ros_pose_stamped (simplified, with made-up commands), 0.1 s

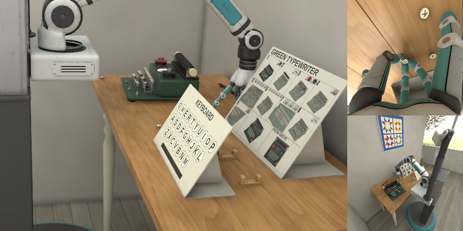R 682 -25 22, 0 0 -100, 14 -99 0, 11, tips 0 -13 146, 100 -32 139, 8 11 146, -8 12 146, -101 -33 139. Base. Camera -42 -1616 580, 27 91 -33, 96 -26 7
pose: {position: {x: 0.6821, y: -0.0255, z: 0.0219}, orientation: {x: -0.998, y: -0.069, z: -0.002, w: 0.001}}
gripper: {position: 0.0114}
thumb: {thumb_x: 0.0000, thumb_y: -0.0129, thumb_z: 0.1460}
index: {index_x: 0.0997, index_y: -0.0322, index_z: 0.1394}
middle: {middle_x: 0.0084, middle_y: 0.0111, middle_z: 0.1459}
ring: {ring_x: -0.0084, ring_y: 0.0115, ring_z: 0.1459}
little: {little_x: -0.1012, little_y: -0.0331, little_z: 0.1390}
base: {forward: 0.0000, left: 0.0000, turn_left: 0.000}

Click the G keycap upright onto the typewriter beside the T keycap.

pose: {position: {x: 0.6834, y: -0.0007, z: 0.0303}, orientation: {x: -0.969, y: -0.246, z: -0.001, w: 0.001}}
gripper: {position: 0.0000}
thumb: {thumb_x: 0.0000, thumb_y: -0.0100, thumb_z: 0.1445}
index: {index_x: 0.0988, index_y: -0.0317, index_z: 0.1398}
middle: {middle_x: 0.0070, middle_y: 0.0095, middle_z: 0.1446}
ring: {ring_x: -0.0065, ring_y: 0.0090, ring_z: 0.1445}
little: {little_x: -0.1024, little_y: -0.0336, little_z: 0.1375}
